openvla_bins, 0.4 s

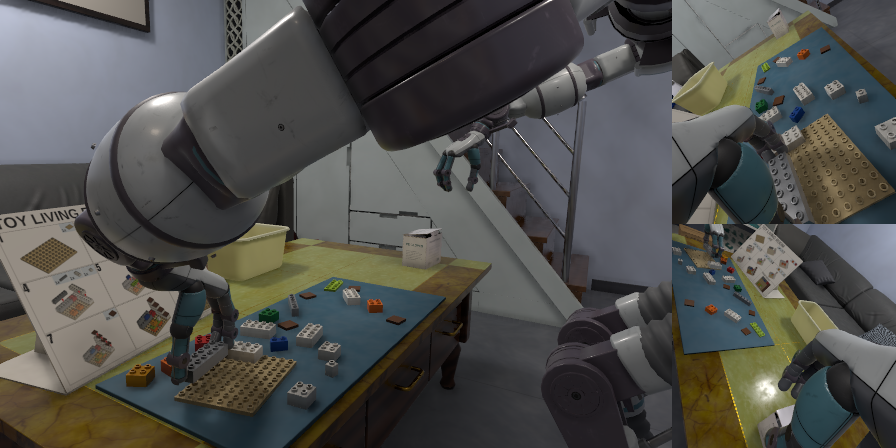R 377 -119 1340, -2 99 16, -98 2 -20, 50, tips 22 23 153, 30 93 155, 6 93 154. L -205 197 673, -2 98 17, -29 16 -94, 91, tips 22 0 154, 34 -112 155, 9 -112 155. Camera 369, 1 -99 -16

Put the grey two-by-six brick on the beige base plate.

128 128 128 128 128 128 106 128 128 128 128 128 128 128 128 128 127 137 128 128 128 128 164 128 128 128 128 128 128 128 128 128
